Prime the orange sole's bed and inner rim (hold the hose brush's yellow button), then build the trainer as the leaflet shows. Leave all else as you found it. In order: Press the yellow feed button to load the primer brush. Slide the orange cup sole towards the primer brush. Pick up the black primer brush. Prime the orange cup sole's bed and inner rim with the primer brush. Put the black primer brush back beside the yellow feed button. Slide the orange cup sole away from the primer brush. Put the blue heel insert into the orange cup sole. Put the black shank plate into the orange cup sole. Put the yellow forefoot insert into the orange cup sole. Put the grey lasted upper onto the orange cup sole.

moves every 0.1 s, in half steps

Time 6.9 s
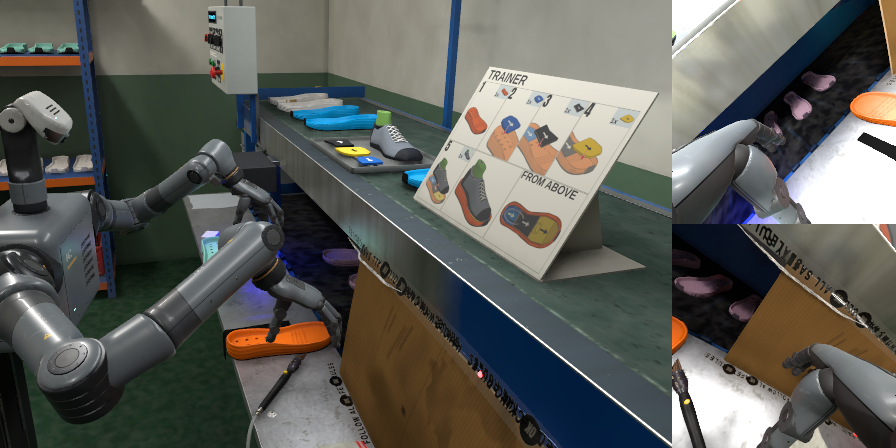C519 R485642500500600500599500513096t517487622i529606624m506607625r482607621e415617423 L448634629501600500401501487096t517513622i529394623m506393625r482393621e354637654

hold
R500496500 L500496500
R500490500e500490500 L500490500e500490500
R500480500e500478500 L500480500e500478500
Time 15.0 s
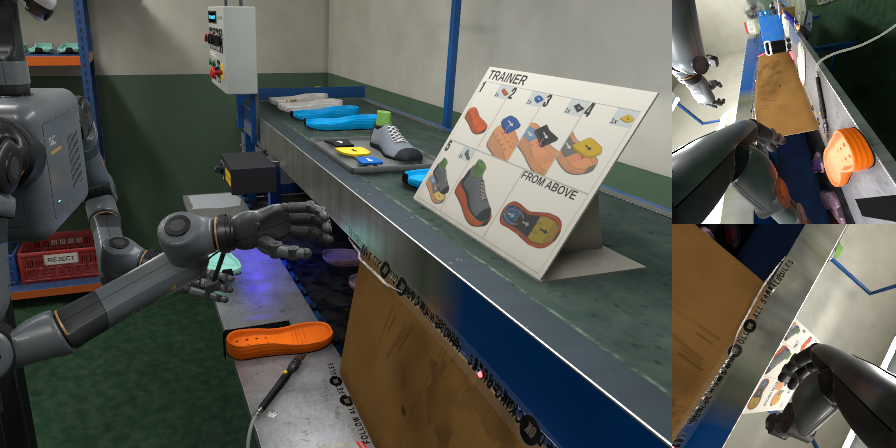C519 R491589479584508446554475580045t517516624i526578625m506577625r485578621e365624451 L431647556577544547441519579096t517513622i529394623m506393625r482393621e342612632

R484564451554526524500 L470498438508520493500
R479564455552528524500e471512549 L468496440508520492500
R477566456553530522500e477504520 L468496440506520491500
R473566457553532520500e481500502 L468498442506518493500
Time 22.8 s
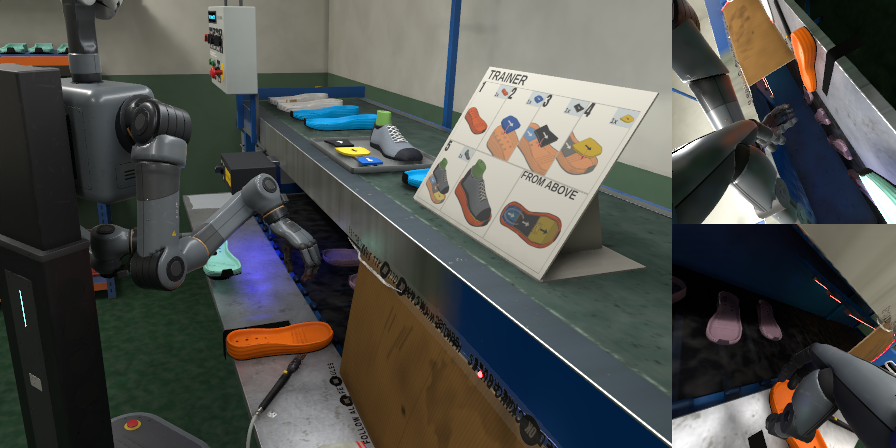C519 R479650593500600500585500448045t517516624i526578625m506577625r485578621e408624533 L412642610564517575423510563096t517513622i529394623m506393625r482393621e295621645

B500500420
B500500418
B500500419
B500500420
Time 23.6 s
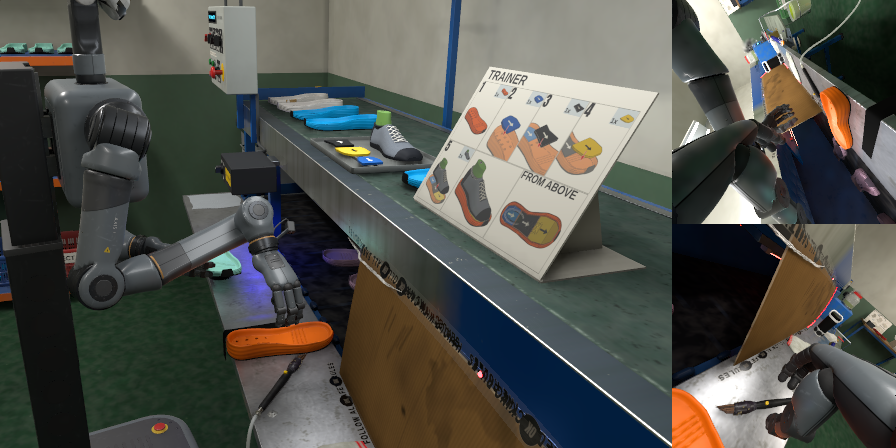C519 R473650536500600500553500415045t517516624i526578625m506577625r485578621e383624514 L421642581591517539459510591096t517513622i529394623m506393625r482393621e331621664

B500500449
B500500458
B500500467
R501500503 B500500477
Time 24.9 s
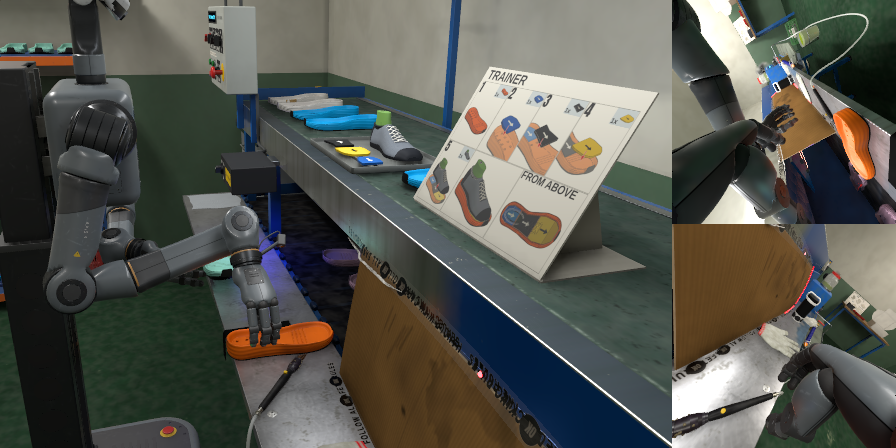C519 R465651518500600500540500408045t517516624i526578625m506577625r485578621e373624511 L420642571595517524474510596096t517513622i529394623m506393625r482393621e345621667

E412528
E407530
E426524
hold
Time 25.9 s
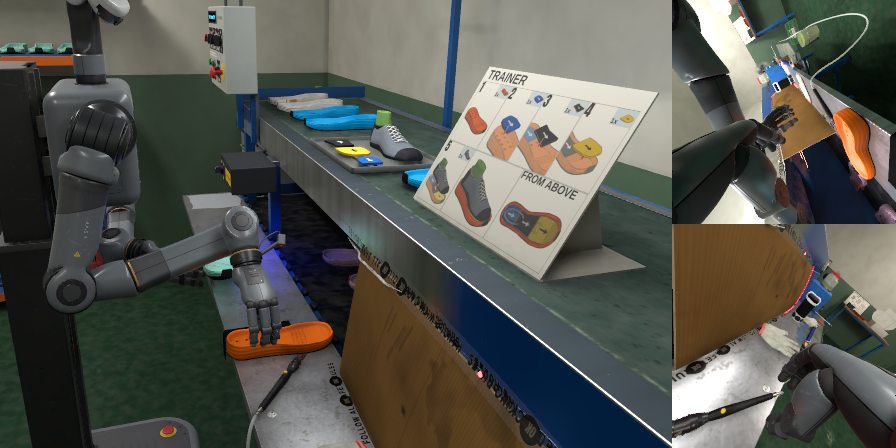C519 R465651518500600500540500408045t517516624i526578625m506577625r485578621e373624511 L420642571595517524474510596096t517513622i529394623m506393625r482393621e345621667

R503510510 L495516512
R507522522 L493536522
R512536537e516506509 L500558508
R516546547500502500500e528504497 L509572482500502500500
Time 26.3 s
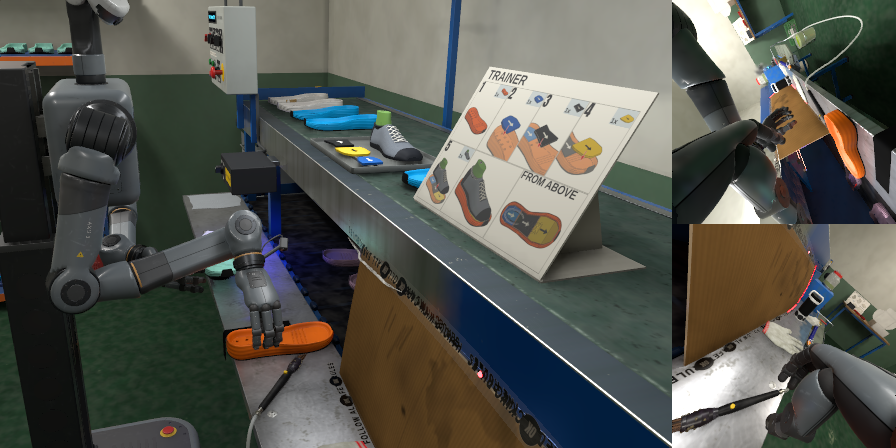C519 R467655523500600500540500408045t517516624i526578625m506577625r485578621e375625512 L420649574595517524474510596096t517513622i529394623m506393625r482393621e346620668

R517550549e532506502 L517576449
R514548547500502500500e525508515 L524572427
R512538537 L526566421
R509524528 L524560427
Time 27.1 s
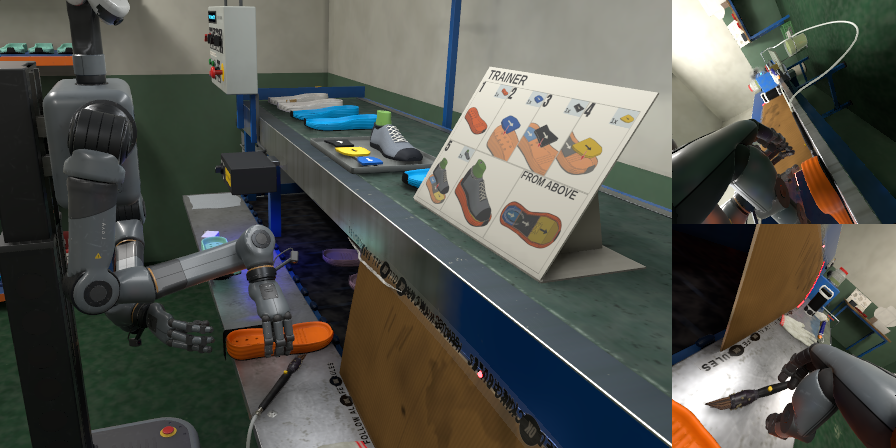C519 R470666534500600500538500408045t517516624i526578625m506577625r485578621e381626516 L428673551596517524474510596096t517513622i529394623m506393625r482393621e357628641

hold
hold
L500500500
hold
hold
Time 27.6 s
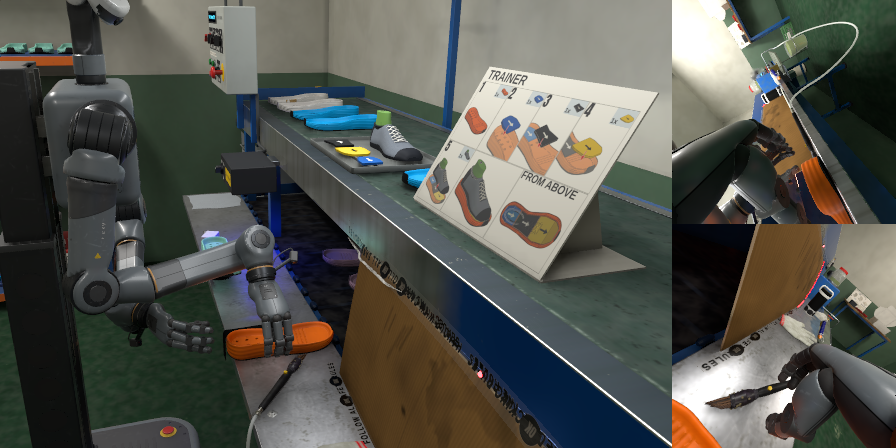C519 R470666534500600500538500408045t517516624i526578625m506577625r485578621e381626516 L428673551596517523475510596096t517513622i529394623m506393625r482393621e357628641

R498518500500502500500 L512508507
R498534502e501498490 L527518513
R498540502e503496486 L537522516
R500534500 L537520516
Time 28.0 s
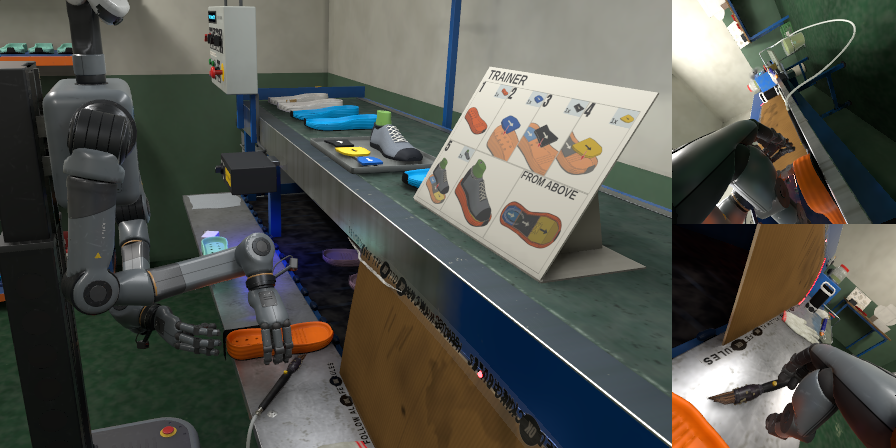C519 R470672535500600499538500407045t517516624i526578625m506577625r485578621e381626514 L432675553596517523475510596096t517513622i529394623m506393625r482393621e361628642

R498528498 L535514514
R498522500 L533510512
L533506510
R500504500 L530504506
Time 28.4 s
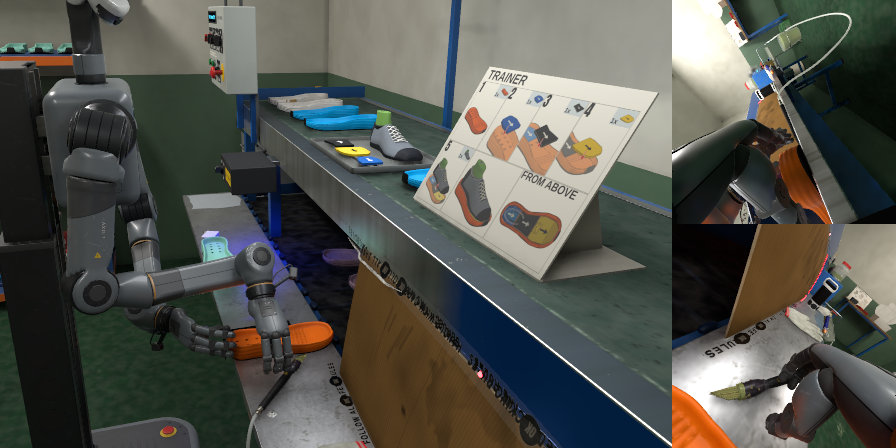C519 R470676535500600499537499407045t517516624i526578625m506577625r485578621e381626514 L440678556596517523475510596096t517513622i529394623m506393625r482393621e365627642

L530502506
L528500507
L526500507
L524500507
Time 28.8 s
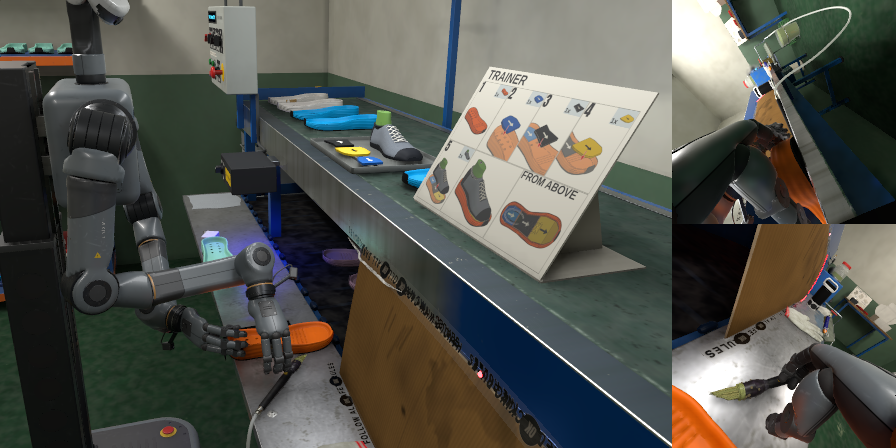C519 R470677535500600499537499407045t517516624i526578625m506577625r485578621e381626514 L446678557596517523475510596096t517513622i529394623m506393625r482393621e369626642

L516502505
R500502500
L500500500
hold
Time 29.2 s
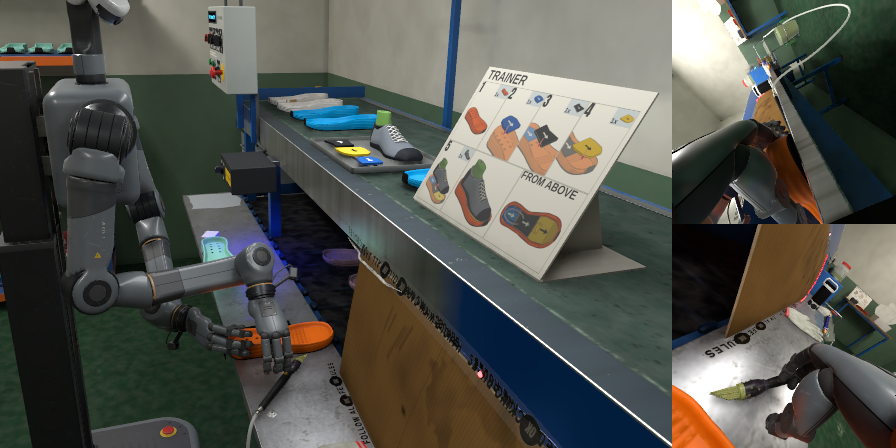C519 R470677535500600499537499407045t517516624i526578625m506577625r485578621e381626514 L448678558596517523475510596096t517513622i529394623m506393625r482393621e370626642

hold
hold
hold
hold
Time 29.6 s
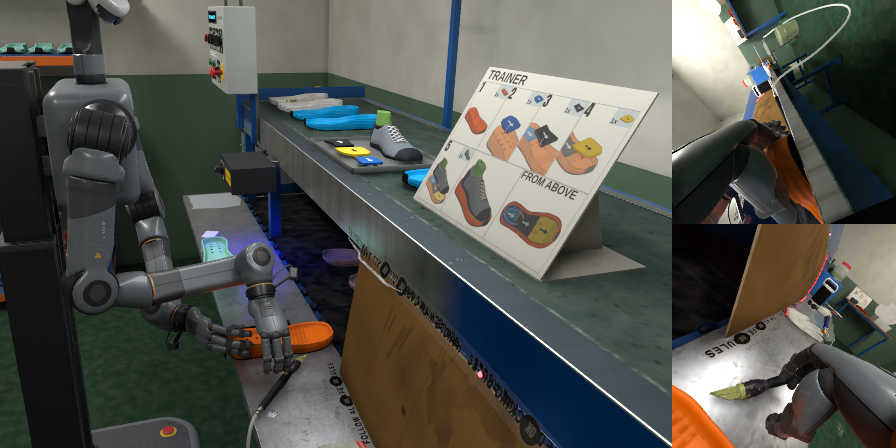C519 R470677535500600499537499407045t517516624i526578625m506577625r485578621e381626514 L448678558596517523475510596096t517513622i529394623m506393625r482393621e370626642

Ri500500501
hold
hold
hold
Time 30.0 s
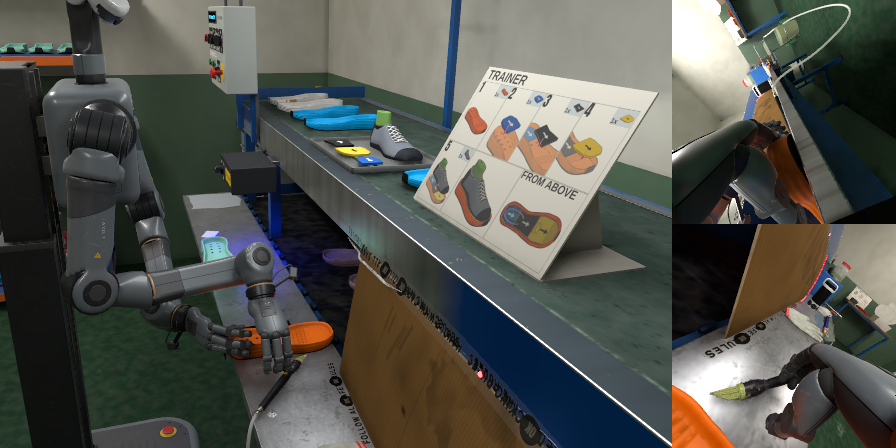C519 R470676535500600499537499407045t517516624i526577625m506577625r485578621e381626514 L448678558596517523475510596096t517513622i529394623m506393625r482393621e370626642

hold
Ri500500499
hold
hold
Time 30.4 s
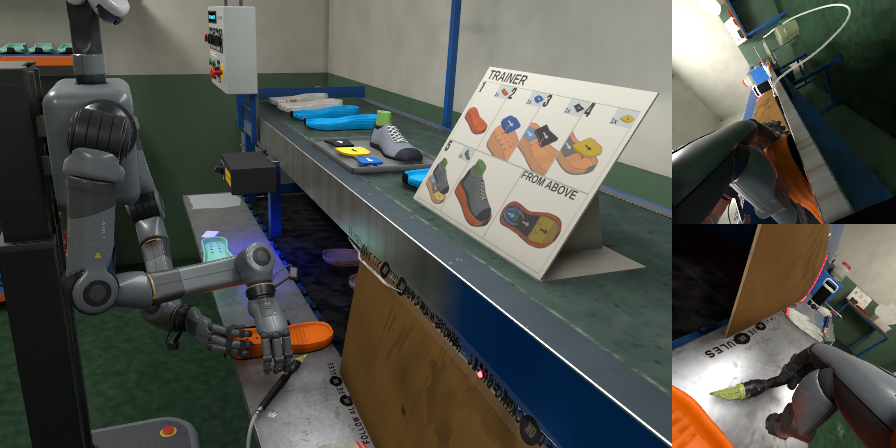C519 R470677535500600499537499407045t517516624i526577625m506577625r485578621e381626514 L448678558596517523475510596096t517513622i529394623m506393625r482393621e370626642

hold
hold
hold
R500498500
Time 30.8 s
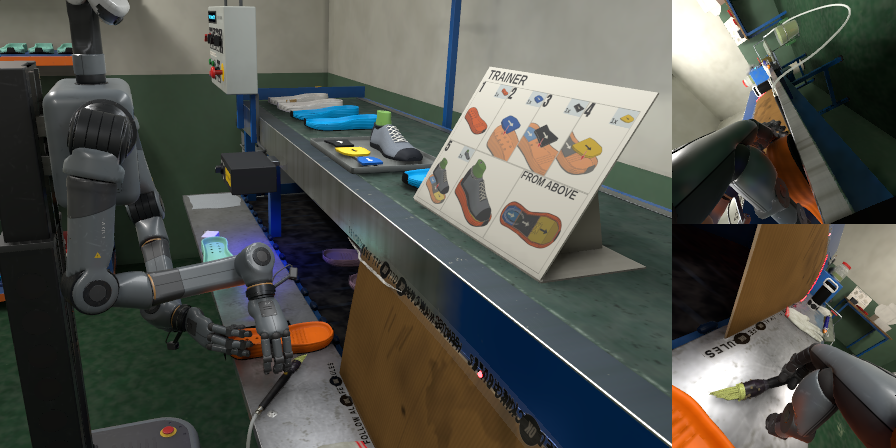C519 R470677535500600499537499407045t517516624i526577624m506577625r485578621e381626514 L448678558596517523475510596096t517513622i529394623m506393625r482393621e370626642

R500484500502500500500
R500472500502498500500
R502474494502484500500
R503484488502470500500
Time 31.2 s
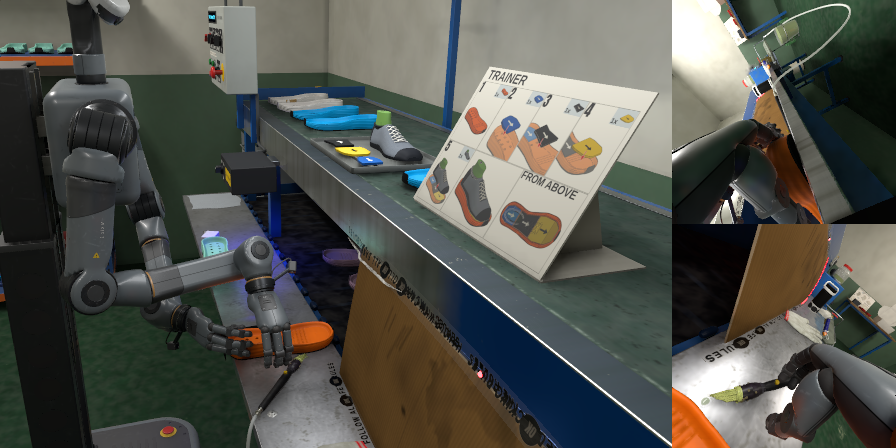C519 R470672534500600501542500409045t517516624i526577624m506577625r485578621e380625513 L448678558596517523475510596096t517513622i529394623m506393625r482393621e370626642

R503494484502462500500
R505500484504462500500e485478443
R505502484504462498500
R503502486504462498500
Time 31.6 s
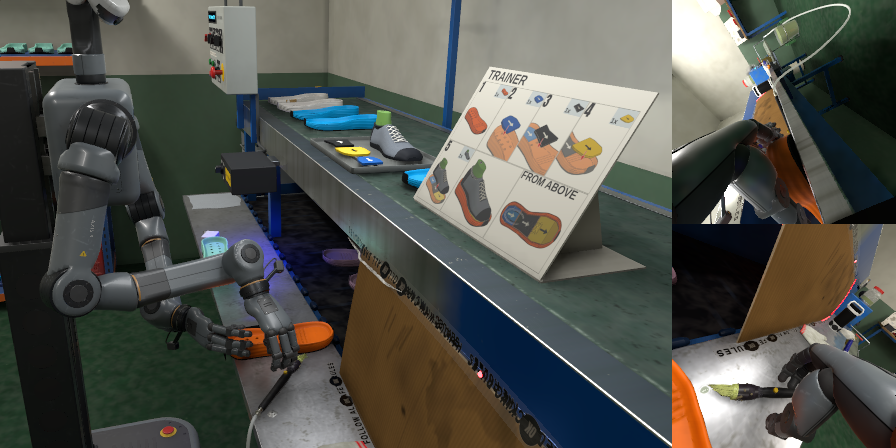C519 R471672531500600503565502424045t517516624i526577624m506577625r485578621e377621501 L448678558596517523475510596096t517513622i529394623m506393625r482393621e370626642

R503502486504460498500
R505500484502460500500
R503502484502462500500
R503502484504462498500
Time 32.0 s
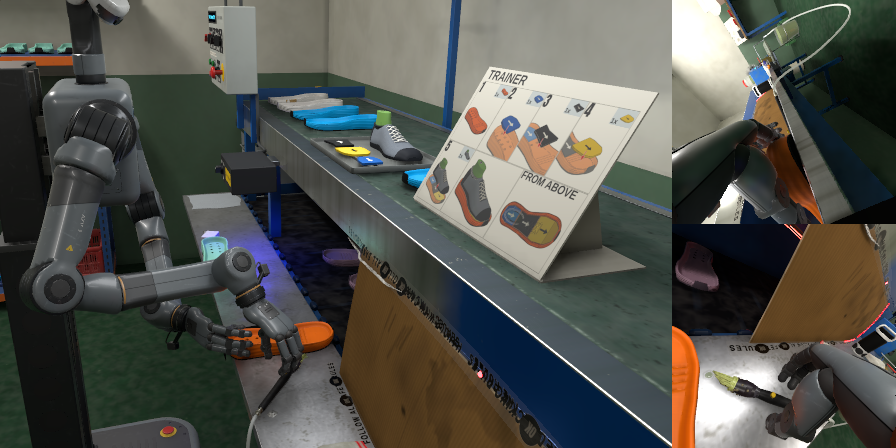C519 R472672528499600505585503447045t517516624i526577624m506577625r485578621e374615490 L448678558596517523475510596096t517513622i529394623m506393625r482393621e370626642

R505502484504462498500e497460446
R505500484504462500500
R503502486504466500500
R503502490502472498500
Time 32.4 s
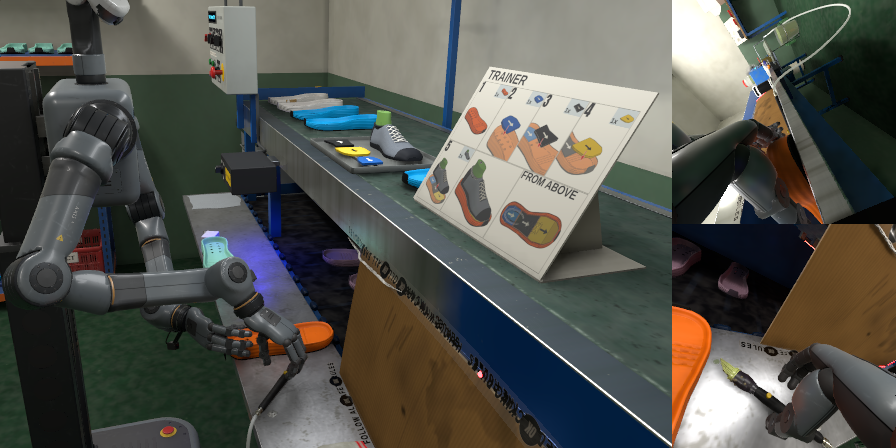C519 R472673524498600508596504472045t517516624i526577624m506577625r485578621e374606480 L448678558596517523475510596096t517513622i529394623m506393625r482393621e370626642

R502500494502484500500
hold
R500500500500500500500
hold
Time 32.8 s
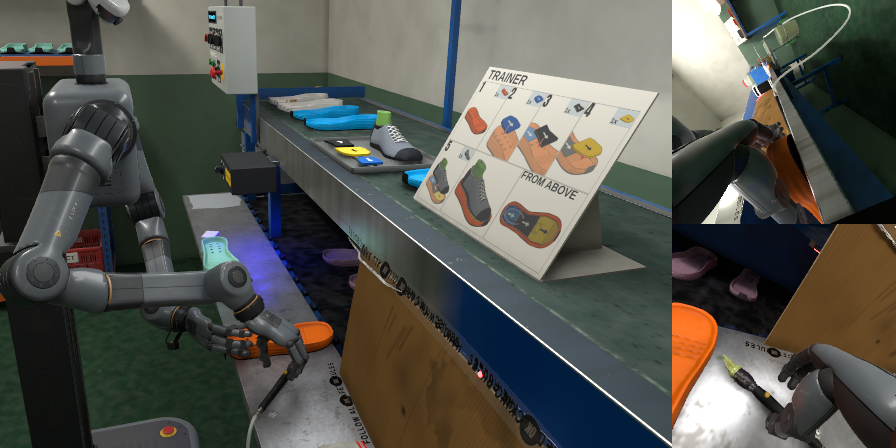C519 R473673524498600508598504479045t517516624i526577624m506577625r485578621e374604477 L448678558596517523475510596096t517513622i529394623m506393625r482393621e370626642

hold
hold
hold
Lt502486502i500501500m500485496r498484493
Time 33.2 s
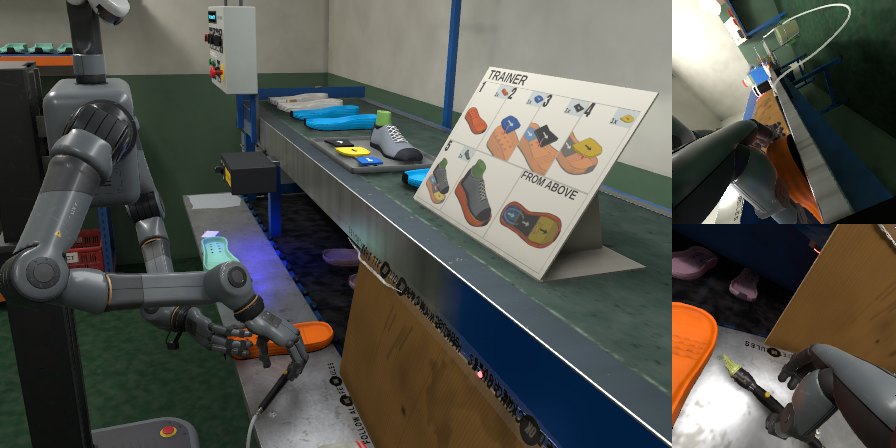C519 R473673524498600508598503479045t517516624i526577624m506577625r485578621e374604478 L448678558596517523475510596096t517513622i529394623m506393625r482393621e370626642

Lt503479503i499512503
Lt504472502i498517504m500488496
Lt503475499i498517503m500493498
Lt504473497i498518502m500494499
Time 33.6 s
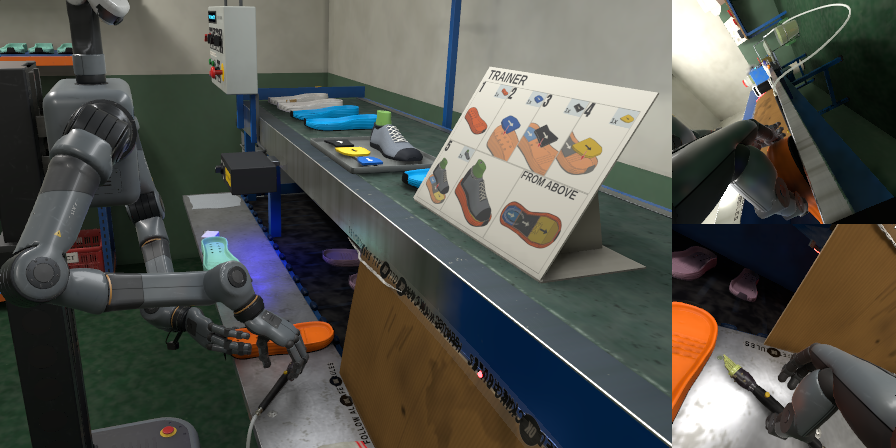C519 R473673524498600508598503479045t517516624i526577624m506577625r485578621e374604478 L448678558596517523475510596086t520492625i528403626m506377620r480377614e370626642

Lt505464494
Lt505460491i498518502m500499500
Lt505460490
Lt505463491i498523503
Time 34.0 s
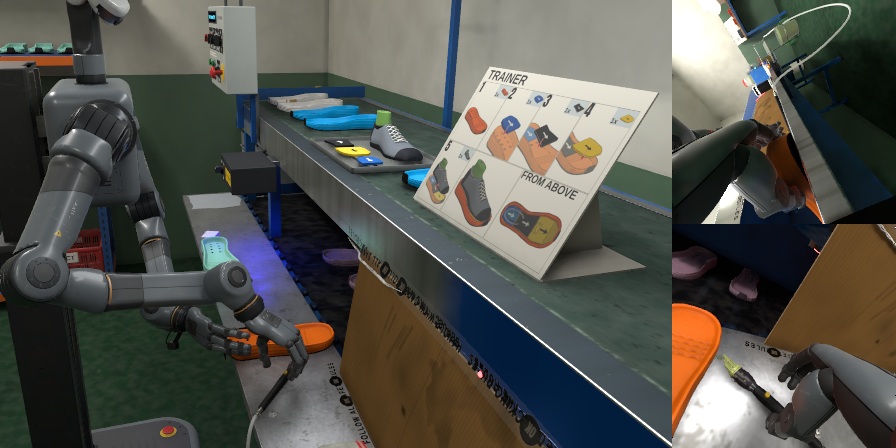C519 R473673524498600508598503479045t517516624i526577624m506577625r485578621e374604478 L448678558596517524474510596084t521485624i529397624m506373620r480377614e370626642

Lt505466491i497526503
hold
hold
R496512496
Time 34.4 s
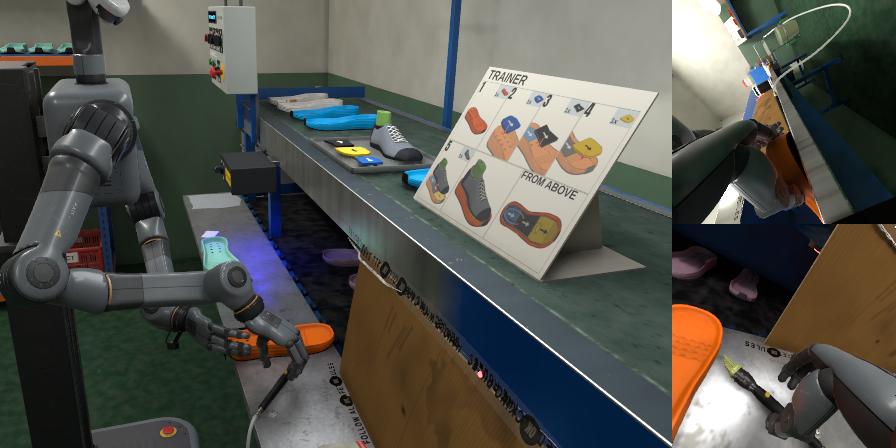C519 R473673524498600508598503479045t517516624i526577624m506577625r485578621e374604478 L448678558596517523475510596083t521484624i529397624m506373620r480377614e370626642

R492522492
R492526492
R496526496
R500524500
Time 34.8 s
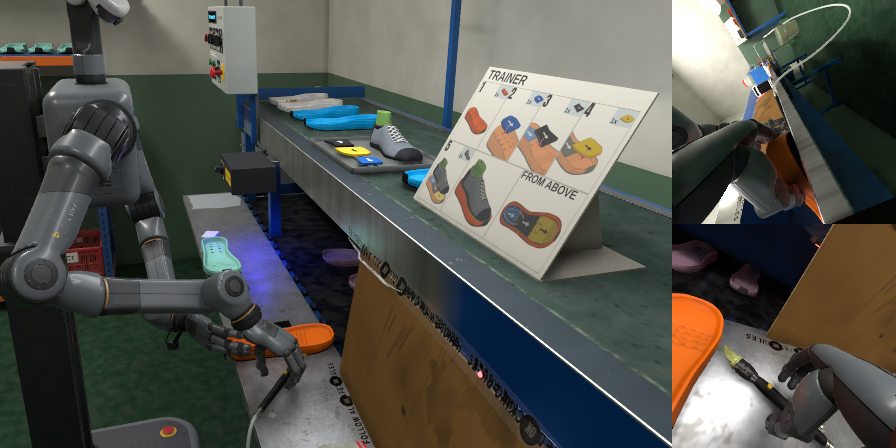C519 R471678522498600508598504479045t517516624i526577624m506577625r485578621e373605479 L448678558596517523475510596083t521484624i529397624m506373620r480377614e370626642

R500520500
R500512500
hold
hold
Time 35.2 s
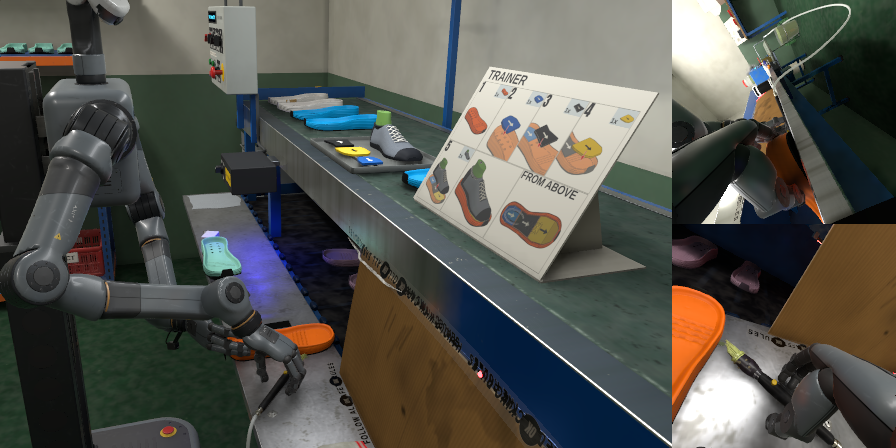C519 R471681522498600508598503479045t517516624i526577624m506577625r485578621e373606480 L448678558596517523475510596083t521484624i529397624m506373620r480377614e370626642

hold
R500502500
R500506500
hold
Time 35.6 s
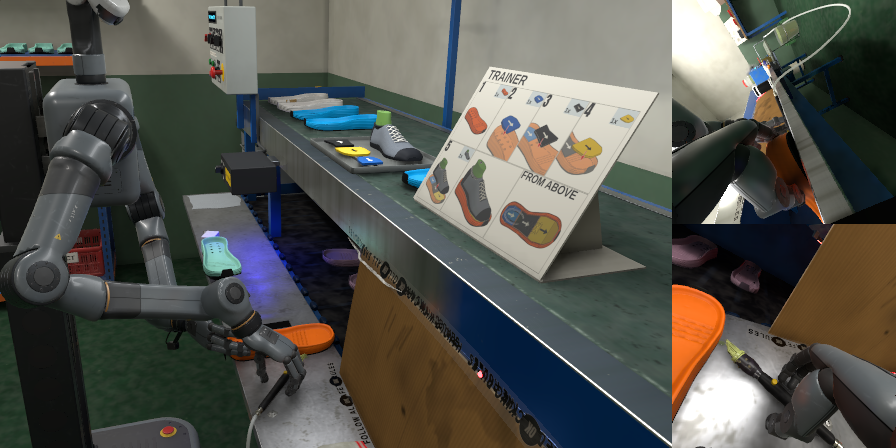C519 R471682522498600508598503479044t517516624i526577624m506577624r485578621e373606480 L448678558596517523475510596083t521484624i529397624m506373620r480377614e370626642

hold
hold
R500502500t500505500i500496500m500495500r500495500
R502500498
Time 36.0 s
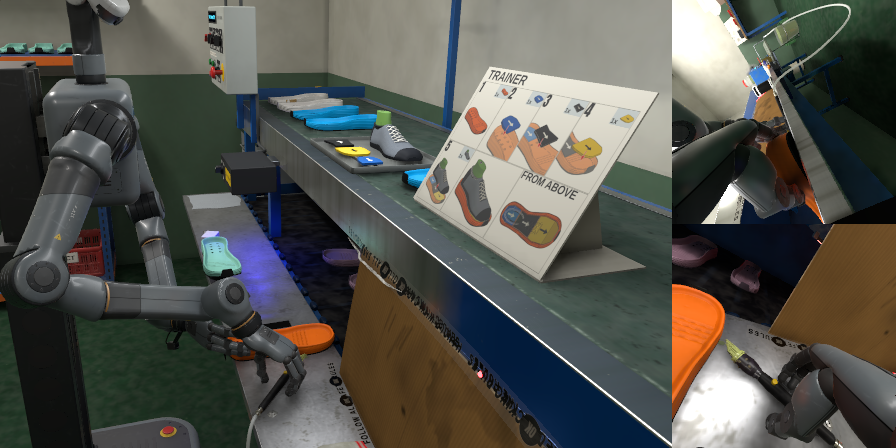C519 R471682522498600508598503479043t517517624i526576624m506576624r485577621e373606480 L448678558596517523475510596083t521484624i529397624m506373620r480377614e370626642

R504498498t500505500i500496500r500495500
R504498498t500504500i500496500m500496500r500495500
Rt500504500i500496500m500496500r500495500
Rt500504500i500496500m500496500r500494500
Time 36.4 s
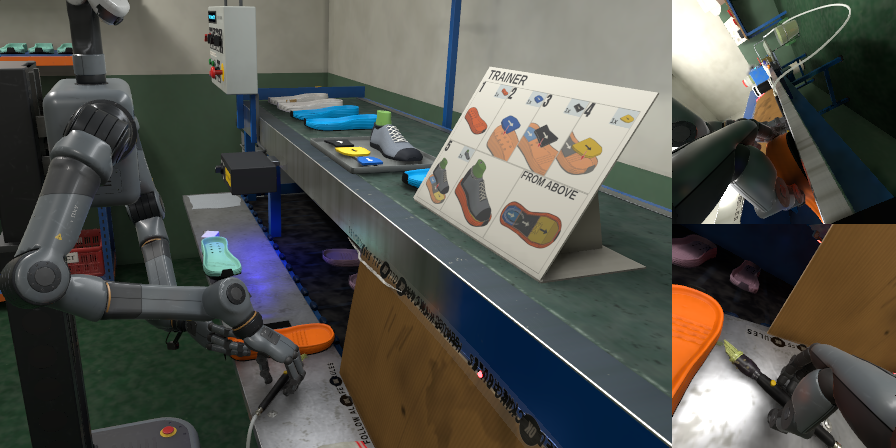C519 R472682522498600508598503479031t517523624i526571624m506570624r485570621e373606480 L448678558596517523475510596083t521484624i529397624m506373620r480377614e370626642

R500498500t500504500i500496500m500496500r500494500
Rt500504500i500496500m500496500r500494500
Rt500504500i500496500m500496500r501494500
Rt500504500i500496500m500496500r501494500
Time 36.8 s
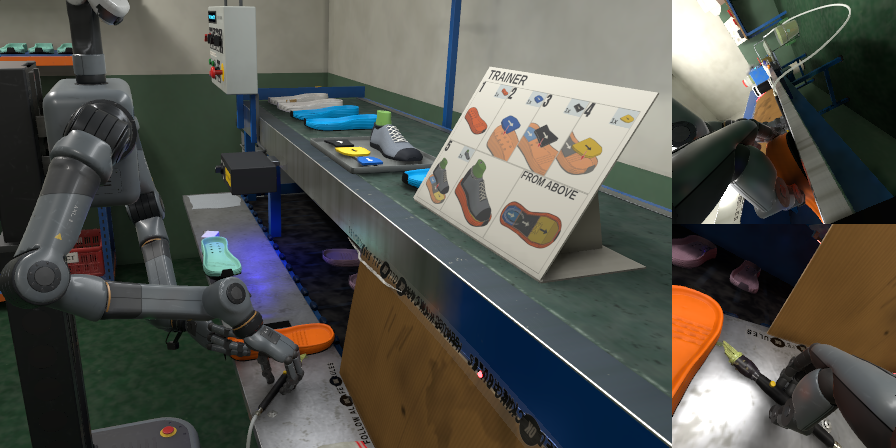C519 R472681522498600508598503479021t517527624i525566624m506565624r486562621e373606480 L448678558596517523475510596083t521484624i529397624m506373620r480377614e370626642

Rt500505500i500496500m500495500r501494500
Rt500505500i500496500m500495500r501494500
Rt499500500i500496500m500495500r500499499
Rt500508498i500497499m500499499r500499499
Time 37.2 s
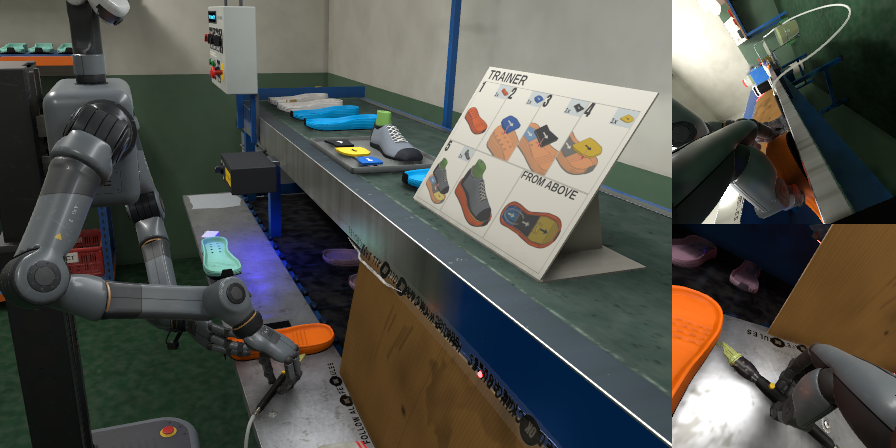C519 R472681522498600508598503479015t517529624i525562625m506560625r487557621e373606480 L448678558596517523475510596083t521484624i529397624m506373620r480377614e370626642

Rt502524491i499490496m500496497r500499499
Rt505537483i499482493m500492496r500495498
Rt505539480i498479491m500489495r500494498
Ri498478491m500488495
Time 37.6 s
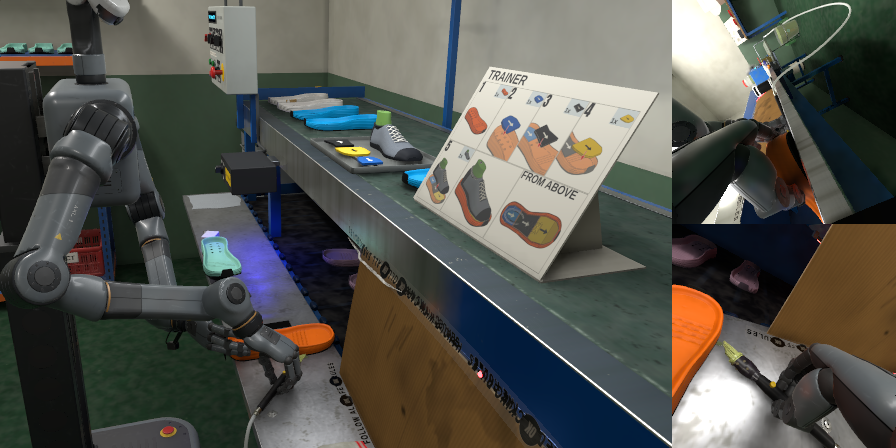C519 R472681522498600508598503479011t517533623i525562624m506561624r486558621e373606480 L448678558596517523475510596083t521484624i529397624m506373620r480377614e370626642

Rt505537482r501493497
hold
hold
hold
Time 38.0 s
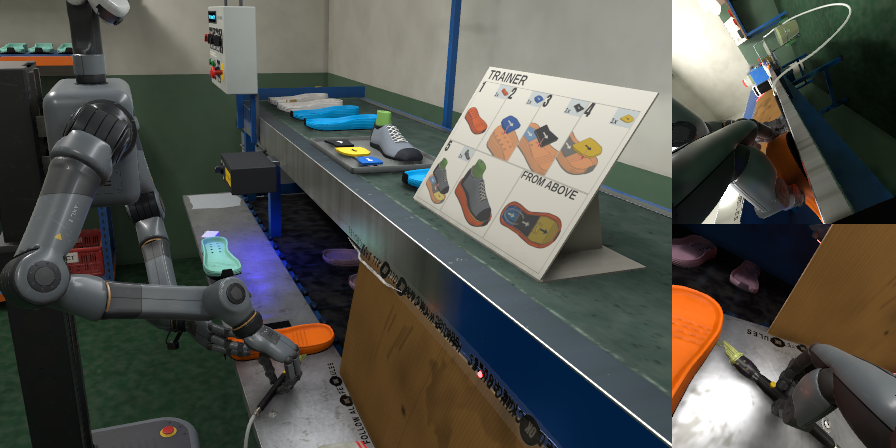C519 R472681522498600508598503479011t517533623i525562624m506560624r486557621e373606480 L448678558596517523475510596083t521484624i529397624m506373620r480377614e370626642

R500482500e503490488
R500462500500498498500
R502446500498494496500
R504442500494490492500
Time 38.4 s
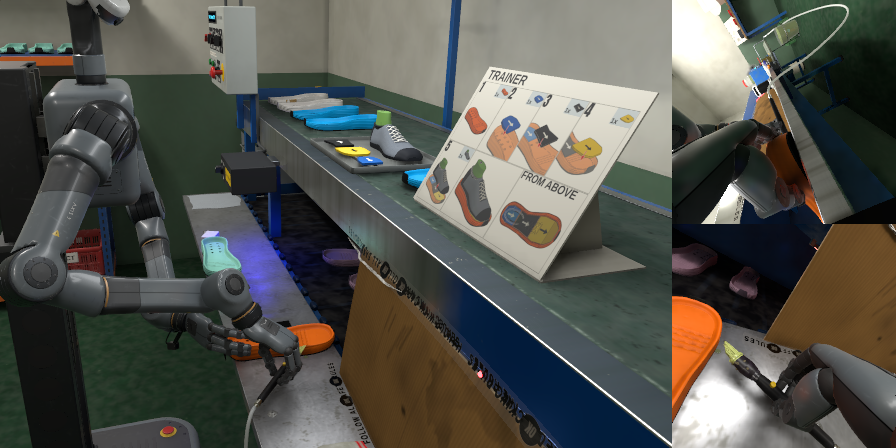C519 R472674522500600508598502481011t517533623i525562624m506560624r486557621e373603477 L448678558596517523475510596083t521484624i529397624m506373620r480377614e370626642

R508454498489482487500
R512468495485476481500
R510478495483472479500
R510482497483472477500
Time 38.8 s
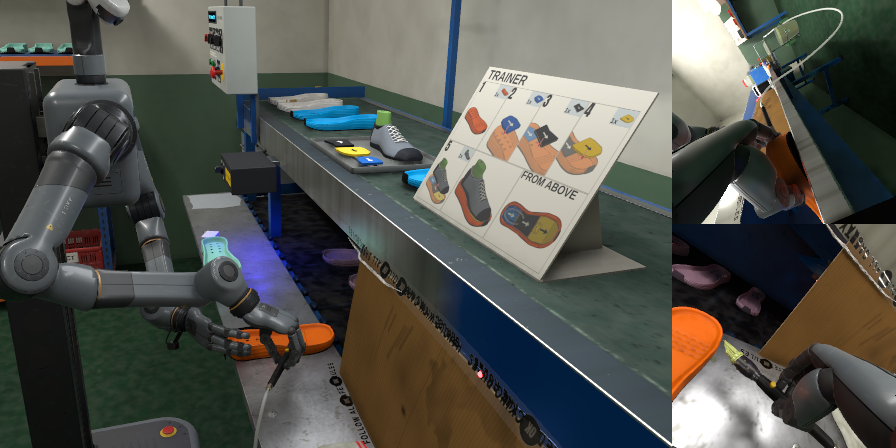C519 R475667521512599498599488497011t517533623i525562624m506560624r487557621e371599474 L448678558596517523475510596083t521484624i529397624m506373620r480377614e370626642

R510484495485472477500
R512484495485472479500
R512482493485472479500e486488497
R512482493485472477500e482494501
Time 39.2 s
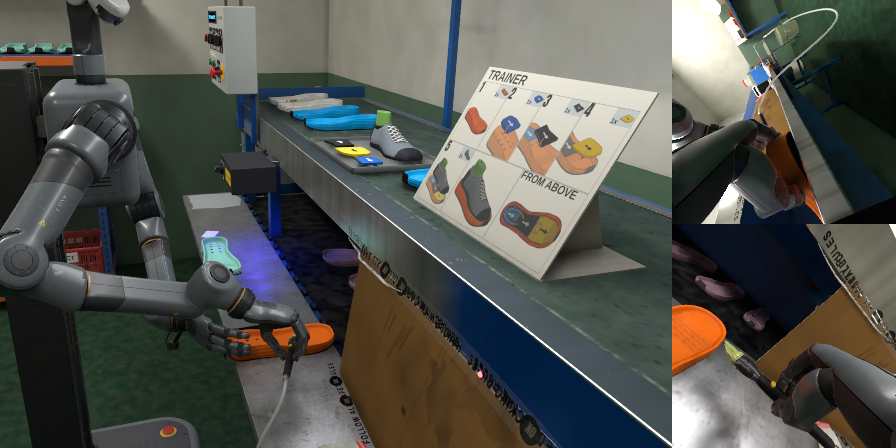C519 R478663519530595491594473520011t517533623i525562624m506560624r487557621e368597473 L448678558596517523475510596083t521484624i529397624m506373620r480377614e370626642

R510484493485472477500e476500509 L500500494500504500500
R510484493485472477500 L499500488500508500500
R510484493483472479500 L497500484500510500500
R508486494483474479500 L497500482500512500500
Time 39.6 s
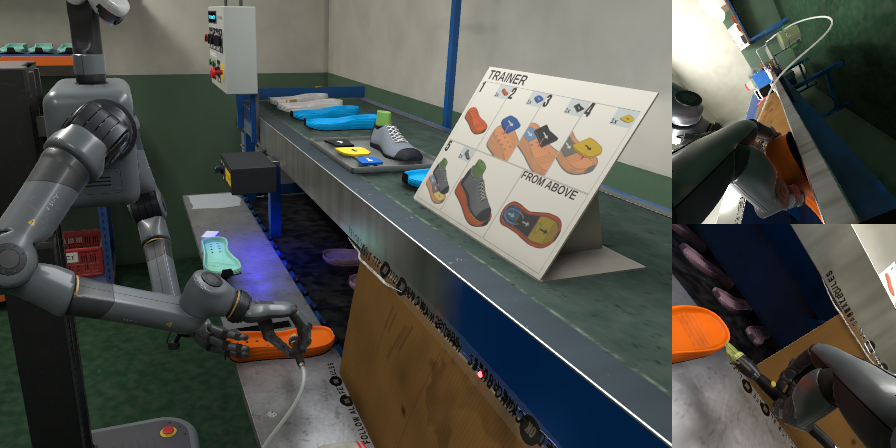C519 R481659518547587488582461543011t517533623i525562624m506560624r487557621e363598476 L448678556597517519479510597083t521484624i529397624m506373620r480377614e371626642

R506486496485474477500 L499500480500514500500
R502488498485472479500 L499502482500512500500
R500488500483472479500 L499502482500512500500
R498488502485472477500 L499500482500512500500
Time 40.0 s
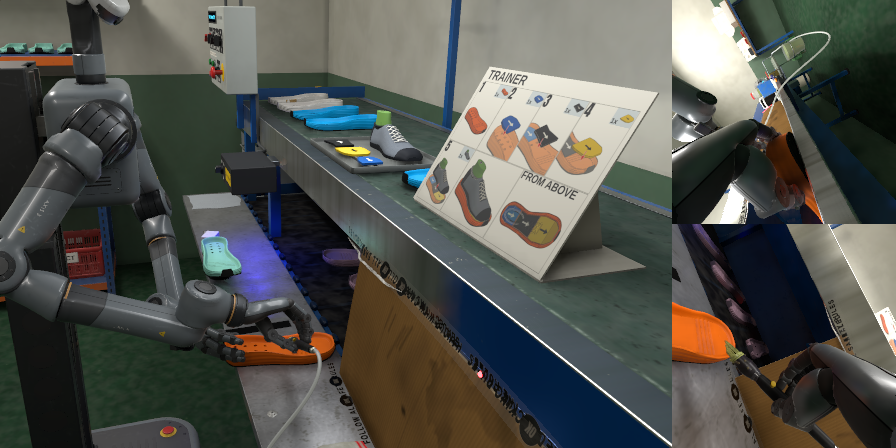C519 R482655517563577490564456563011t517533623i525562625m506560624r487557621e355606489 L448678552598517510488510599083t521484624i529397624m506373620r480377614e375625642

R496490504485472477500 L499500482500512500500
R496488508485472479500 L499502482500512500500
R495488510485472479500 L499502482500512500500
R493490512485472479500 L499500482502512500500
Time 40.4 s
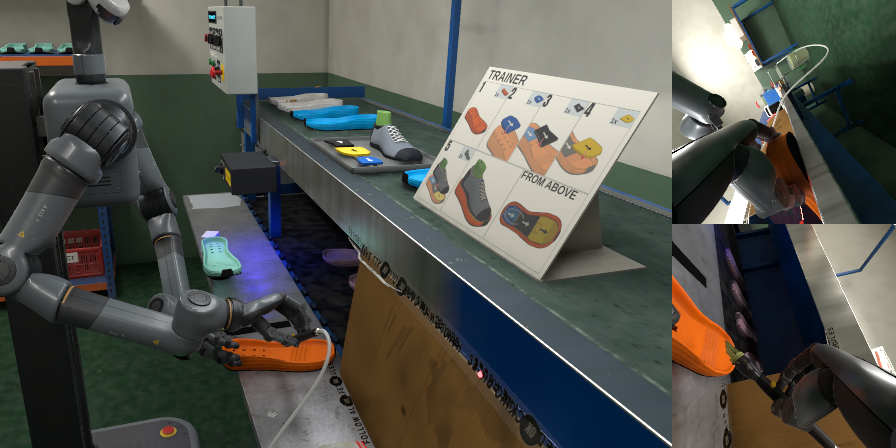C519 R482652519577564496541455579011t517533623i525562625m506560624r487557621e352611499 L448678547599517502496511599083t521484624i529397624m506373620r480377614e378624642

R491490511485472479500 L499500482502512502500
R489490513485472477500 L499502482500512500500
R491490513485472477500 L499502482500512500500
R491490511483472479500 L499502484500512500500
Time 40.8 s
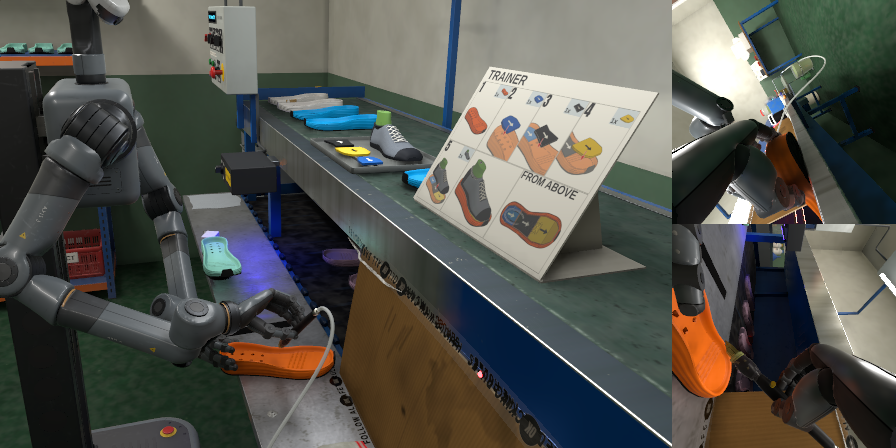C519 R480650522586550507516460590011t517533623i525562625m506560624r487557621e353612501 L447678543598517493505510599083t521484624i529397624m506373620r480377614e382622642

R491490511483472479500 L499502484500512500500
R491490511485472479500t504536482i498477490 L499502486500510500500
R493490510485472479500
R493490510485472479500 L500502496502502500500
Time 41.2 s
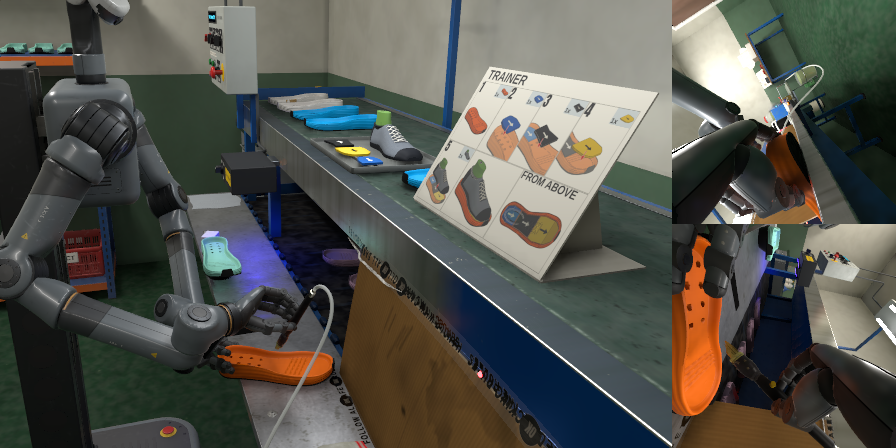C519 R478647525591537520491470595011t517533623i525562624m506560624r487557621e355612498 L447678541598517487511511599083t520484624i529397624m506373620r480377614e386621642

R493490510485472477500
R493490510485472477500
R493490510483472479500
R493490510483474479500
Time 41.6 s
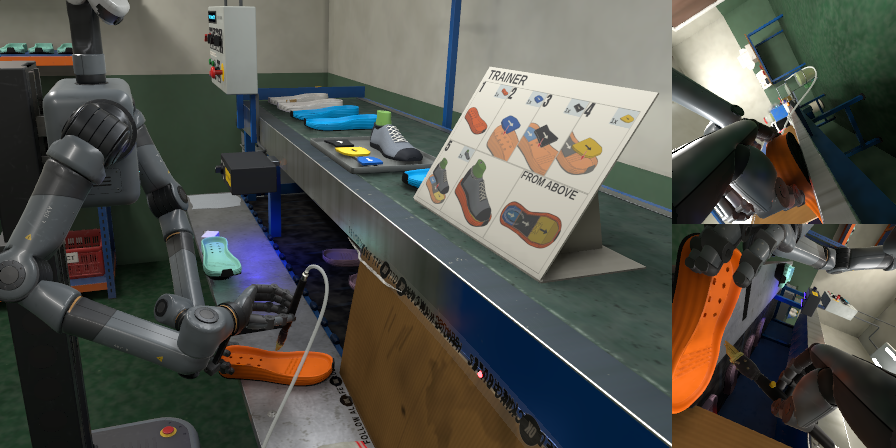C519 R476645528590525535468485594011t517533623i525562624m506560624r487557621e359612494 L447678540598517487512510599083t520484624i529397624m506373620r480377614e386621641

R495490510487476481500
R496492508489480485500
R498496504493488490500
hold
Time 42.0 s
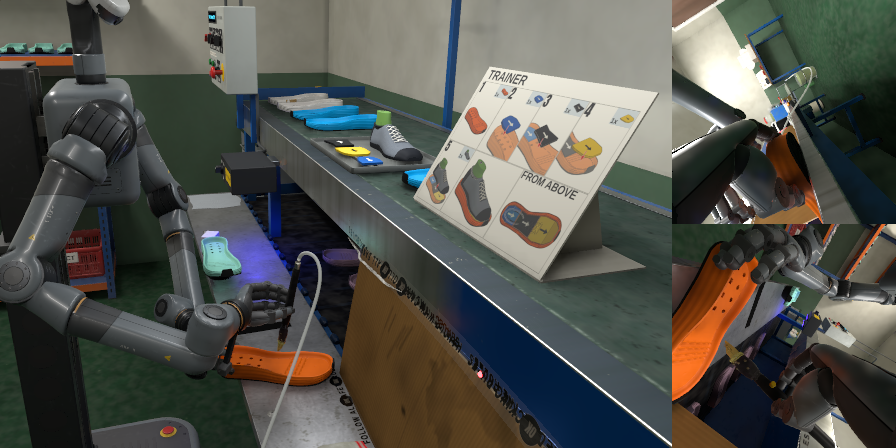C519 R475643530587517546454497589011t517533623i525562624m506560624r487557621e362611491 L447678540598517487512510599083t520484624i529397624m506373620r480377614e386621641

hold
hold
hold
hold
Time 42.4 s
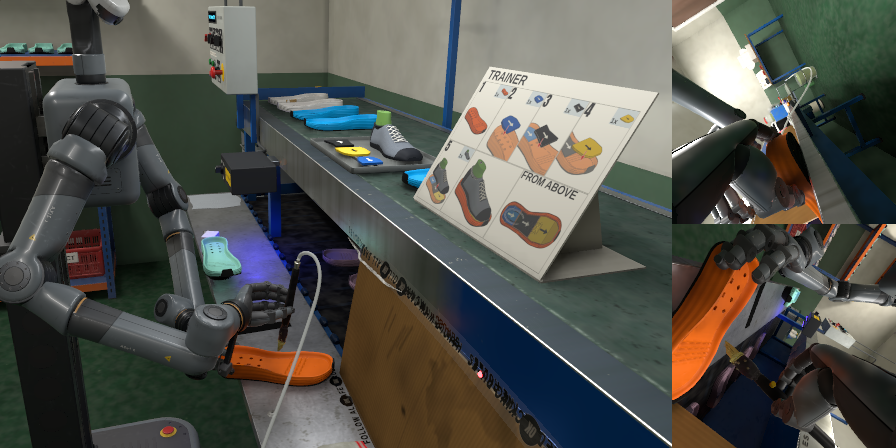C519 R475643530587517546454497589011t517533623i525562624m506560624r487557621e362611491 L447678540598517487512510599083t520484624i529397624m506373620r480377614e386621641

hold
R516502503500500496500
R536504508499502490500e525522517
R553506511499506484500
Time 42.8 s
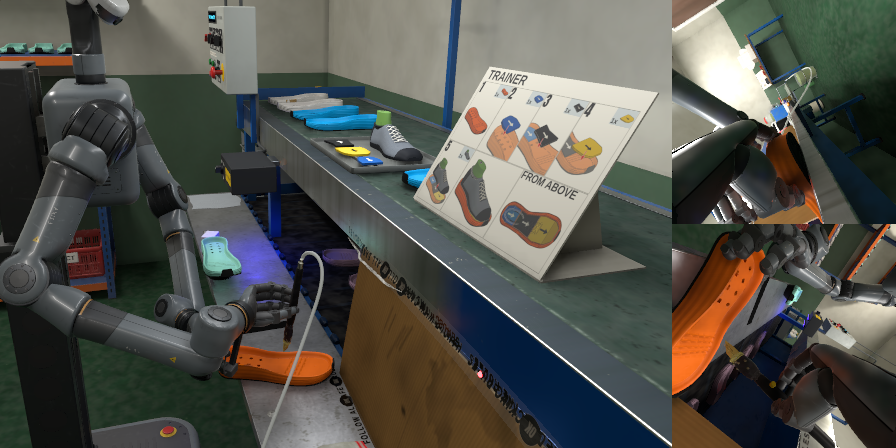C519 R479643531588514545454499589011t517533623i525562624m506560624r487557621e365614493 L447678540598517487512510599083t520484624i529397624m506373620r480377614e386621641

R561510513499508482500
R561512513501506482500
R555516511501506484500
R537526512502504492500
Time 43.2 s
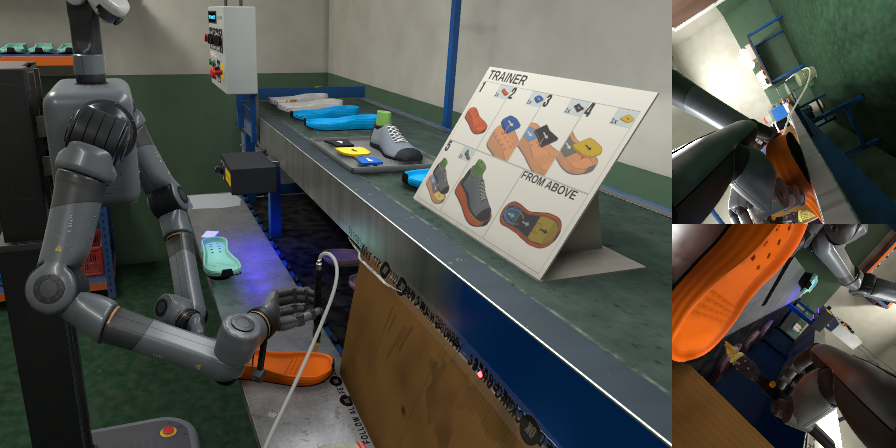C519 R491645533591502541459504591011t517533623i525562624m506560624r487557621e375620498 L447678540598517487512510599083t521484624i529397624m506373620r480377614e386621642

R517534515502502500500
R503524524502500504500
R494510530502500506500
R477502525502500506500
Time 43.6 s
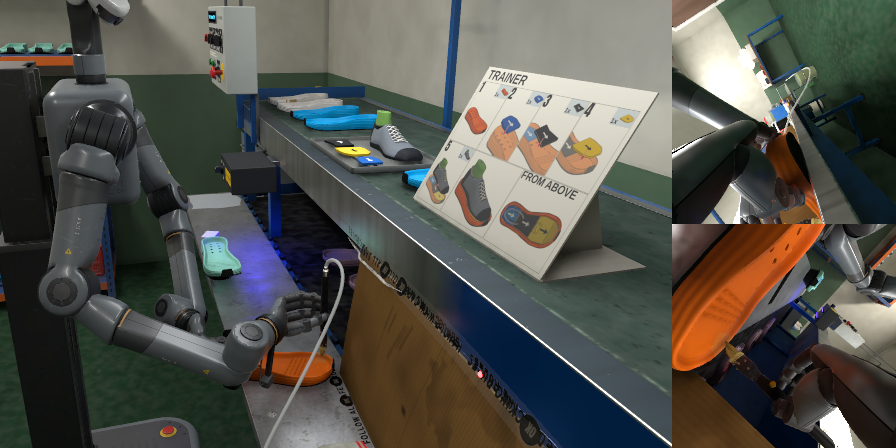C519 R493650538591502541459502591011t517533623i525562624m506560624r487557621e377621501 L447678540598517487512510599083t521484624i529397624m506373620r480377614e386621642

R463502516500500506500
R454502508
R452502502500500504500
R452500499
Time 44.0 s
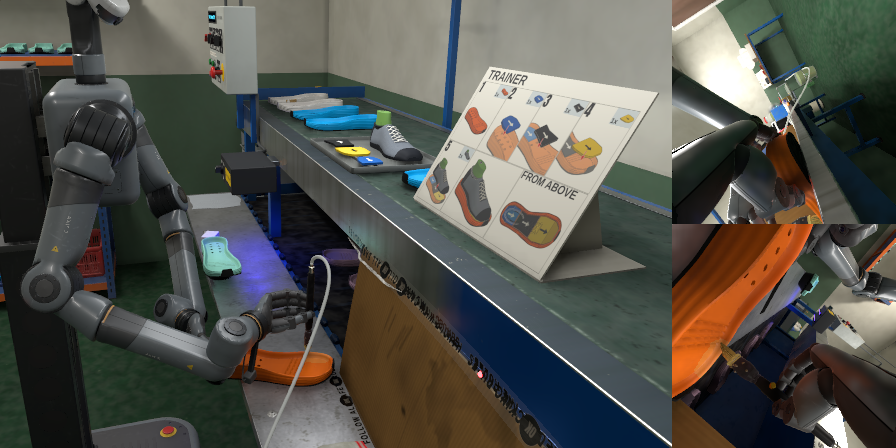C519 R484651540591506540460501592011t516533623i525561624m506560624r486558621e368620502 L447678540598517487511510599083t521484624i529397624m506373620r480377614e386621641

R454498496500498504500
R454498492
R453498490
R454496492502500498500
